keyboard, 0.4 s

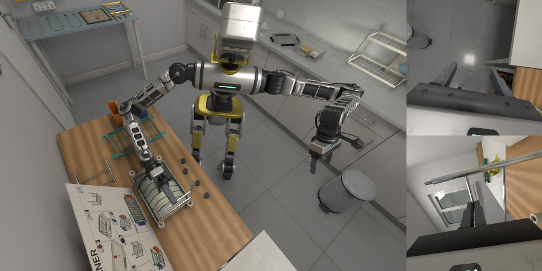R -60 681 220, 60 0 -80, 0 100 0, 5. L 486 600 337, 22 91 -36, -86 0 -52, 76. Base. Camera 852, 5 79 60, 100 -7 0

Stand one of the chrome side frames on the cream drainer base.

R> f23 x5
